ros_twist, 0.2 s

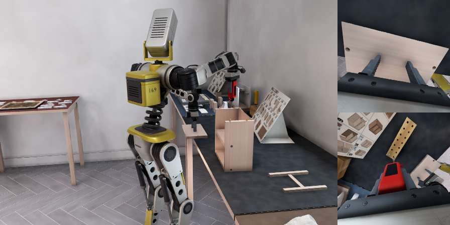R 583 -52 1069, 1 0 -100, -98 -20 -1, 42. L 374 88 828, 2 -1 -100, -56 -83 0, 70. Base. Camera -920 -1290 1432, 60 76 -25, 78 -63 -3

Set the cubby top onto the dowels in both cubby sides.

right_twist: {linear: {x: 0.000, y: 0.000, z: 0.000}, angular: {x: 0.00, y: 0.00, z: 0.00}}
right_gripper: {position: 0.032}
left_twist: {linear: {x: 0.000, y: 0.000, z: 0.000}, angular: {x: 0.00, y: 0.00, z: 0.00}}
left_gripper: {position: 0.070}
cmd_vel: {linear: {x: 0.000, y: 0.000}, angular: {z: 0.00}}
